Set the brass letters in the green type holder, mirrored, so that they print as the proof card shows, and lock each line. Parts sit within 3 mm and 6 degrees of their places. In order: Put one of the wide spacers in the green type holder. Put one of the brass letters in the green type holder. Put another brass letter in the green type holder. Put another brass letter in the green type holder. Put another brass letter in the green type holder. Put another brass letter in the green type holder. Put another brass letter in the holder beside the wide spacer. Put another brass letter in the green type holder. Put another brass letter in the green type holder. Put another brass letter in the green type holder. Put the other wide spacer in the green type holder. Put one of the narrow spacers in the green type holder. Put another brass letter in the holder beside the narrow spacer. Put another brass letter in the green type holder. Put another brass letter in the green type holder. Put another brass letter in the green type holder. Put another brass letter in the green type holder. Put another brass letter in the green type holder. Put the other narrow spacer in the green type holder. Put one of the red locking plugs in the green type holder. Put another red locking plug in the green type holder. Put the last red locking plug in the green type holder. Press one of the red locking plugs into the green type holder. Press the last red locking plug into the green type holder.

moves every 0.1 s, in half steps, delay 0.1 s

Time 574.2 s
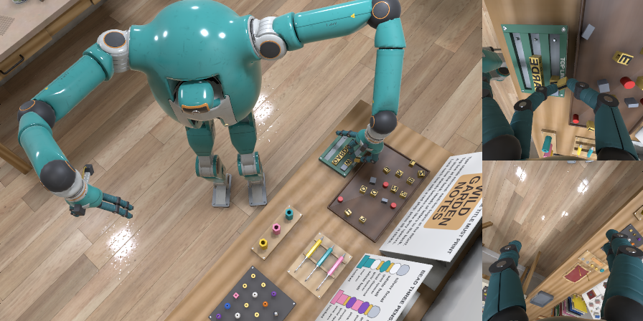C563 R372758342500600499600500500127t500425646i512574647m488574647e332726400 L557826407484599506565515426057t500515645i512396628m488486648e567723463

L490502510502550506500
L492502506502532504500
L494514502502516502500
L496524500
L498518500500500500500
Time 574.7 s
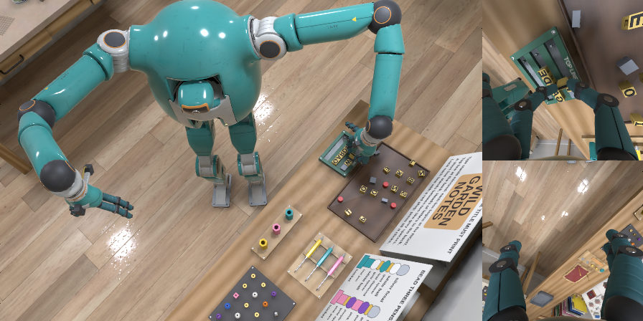C563 R372758342500600499600500500127t500425646i512574647m488574647e332726400 L555828410484598515529519406057t500515645i512396628m488486648e568728462

L500508500
hold
hold
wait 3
L500502498
L500504498498496498500
